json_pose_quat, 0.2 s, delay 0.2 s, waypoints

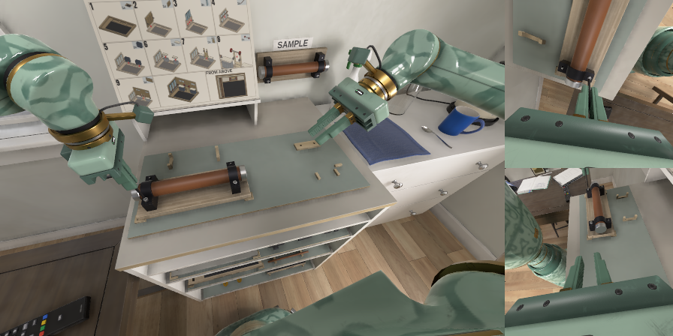R 422 -275 183, 2 75 -66, 100 -2 1, 20. L 470 136 136, 0 1 -100, -100 -2 0, 4. Base. Head -20 49. Camera 171 -27 443, 61 -22 -76, -34 -94 0
{"right": {"position": [0.422, -0.275, 0.183], "rotation": [0.286, -0.650, -0.639, -0.297], "gripper": 0.020}, "left": {"position": [0.470, 0.136, 0.136], "rotation": [0.005, -0.714, 0.700, 0.002], "gripper": 0.004}, "base": [0.000, 0.000, 0.000], "head": [-0.352, 0.862]}

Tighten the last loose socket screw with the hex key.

{"right": {"position": [0.421, -0.275, 0.183], "rotation": [0.286, -0.650, -0.640, -0.294]}, "left": {"position": [0.469, 0.136, 0.136], "rotation": [0.006, -0.860, 0.510, -0.001], "gripper": 0.000}}
